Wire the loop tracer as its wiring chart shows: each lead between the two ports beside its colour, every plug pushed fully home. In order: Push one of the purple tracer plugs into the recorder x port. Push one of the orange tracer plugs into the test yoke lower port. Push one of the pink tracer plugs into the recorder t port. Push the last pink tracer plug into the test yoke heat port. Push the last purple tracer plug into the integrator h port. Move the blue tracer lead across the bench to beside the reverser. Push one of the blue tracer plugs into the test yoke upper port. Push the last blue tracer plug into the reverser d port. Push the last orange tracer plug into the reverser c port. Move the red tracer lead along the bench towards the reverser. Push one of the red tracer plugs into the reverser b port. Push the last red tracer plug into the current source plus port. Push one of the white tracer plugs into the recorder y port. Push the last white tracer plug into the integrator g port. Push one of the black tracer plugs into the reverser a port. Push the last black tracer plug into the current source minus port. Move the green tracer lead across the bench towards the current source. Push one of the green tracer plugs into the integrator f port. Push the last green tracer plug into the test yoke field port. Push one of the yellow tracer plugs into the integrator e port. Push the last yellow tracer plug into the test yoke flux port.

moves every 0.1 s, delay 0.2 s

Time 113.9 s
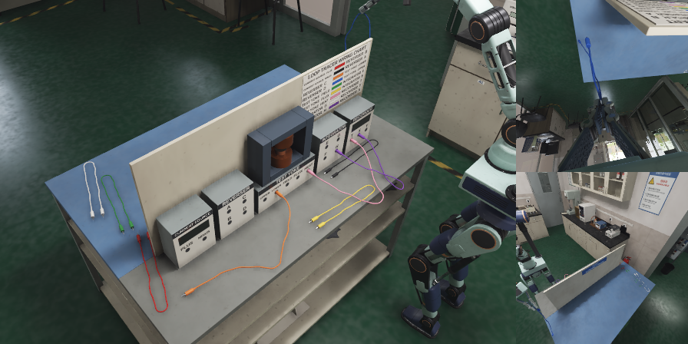C545 R612694679446576536445500416003e685664577

R538474460494499492500
R539484457493499490500
R540489454493499489500
R538493452493498489500
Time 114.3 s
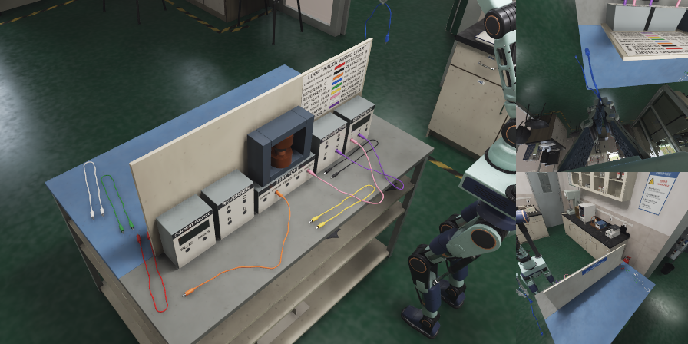C545 R627679663453583531445500416003e692657570

R537496451492498488500
R535498448491498487500
R531499446491497487500
R521500443492496487500
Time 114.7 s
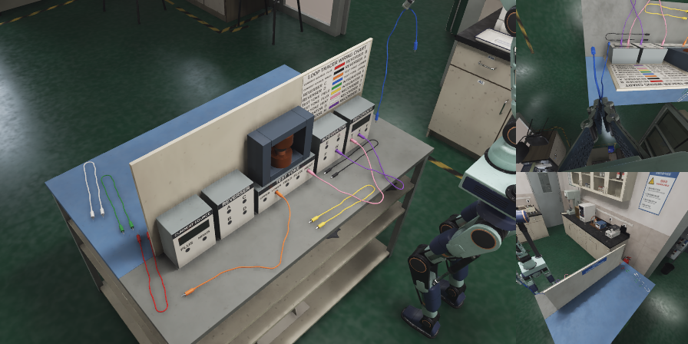C545 R644676643467592521447500415003e700649557

R511501441493496488500
R497501440494496489500
R484501440495496492500
R471501445496496495500
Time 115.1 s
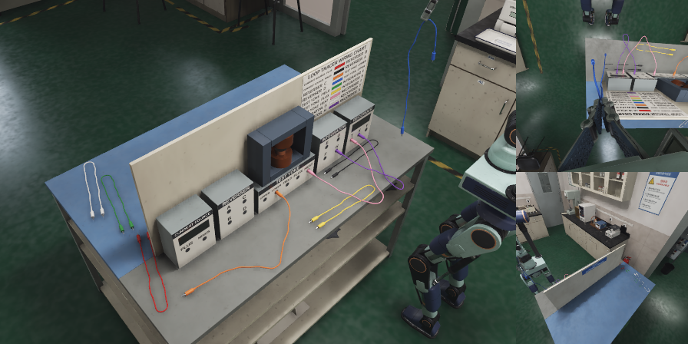C545 R651675618482598511451501413003e709645547

R462501449498497498500
R457501454499498501500
R455501457500498503500
R452500459501499504500
